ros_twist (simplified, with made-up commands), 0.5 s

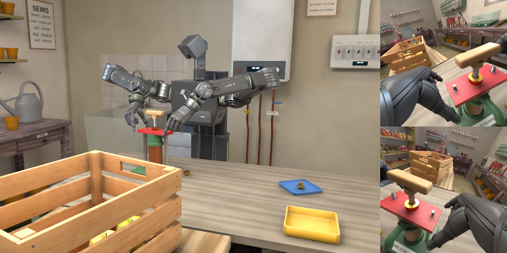R 559 -40 1027, 4 43 -90, 100 -9 0, 53, tips 13 -6 105, 12 84 105, 5 36 62, -8 34 56, -18 33 50. L 573 112 1027, -4 -43 -90, -100 9 0, 54, tips 12 6 105, 12 -85 105, 5 -36 62, -8 -34 56, -18 -33 50. Base. Camera 1690 733 1302, -88 -42 -20, -43 90 1

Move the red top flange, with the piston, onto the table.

right_twist: {linear: {x: 0.006, y: 0.034, z: -0.010}, angular: {x: 0.00, y: 0.00, z: 0.00}}
right_gripper: {position: 0.045}
right_thumb: {thumb_x: 0.000, thumb_y: 0.010, thumb_z: 0.000}
right_index: {index_x: 0.000, index_y: -0.007, index_z: 0.000}
right_middle: {middle_x: 0.000, middle_y: 0.000, middle_z: 0.000}
right_ring: {ring_x: 0.000, ring_y: 0.000, ring_z: 0.000}
right_little: {little_x: 0.000, little_y: 0.000, little_z: 0.000}
left_twist: {linear: {x: -0.002, y: -0.035, z: -0.011}, angular: {x: 0.00, y: 0.00, z: 0.00}}
left_gripper: {position: 0.046}
left_thumb: {thumb_x: 0.000, thumb_y: -0.008, thumb_z: 0.000}
left_index: {index_x: 0.000, index_y: 0.010, index_z: -0.001}
left_middle: {middle_x: 0.000, middle_y: 0.000, middle_z: 0.000}
left_ring: {ring_x: 0.000, ring_y: 0.000, ring_z: 0.000}
left_little: {little_x: 0.000, little_y: 0.000, little_z: 0.000}
cmd_vel: {linear: {x: 0.000, y: 0.000}, angular: {z: 0.000}}
